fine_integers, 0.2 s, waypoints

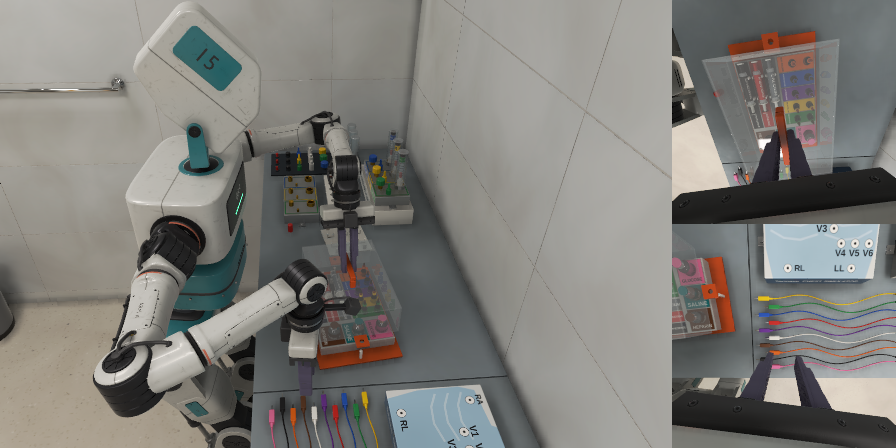R 340 -379 168, 0 0 -100, -2 -100 0, 39. L 420 -29 168, 6 -26 -96, 97 23 0, 14. Base. Camera 398 -1009 994, -1 82 -58, 100 3 2
33998,-37895,16826,31404,-365,62,3865,41992,-2874,16761,18067,22939,-2494,1366,0,0,0

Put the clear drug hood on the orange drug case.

33974,-37905,16832,31404,-365,66,3865,41908,-2788,16204,18112,22921,-2454,0,-10,1,-1
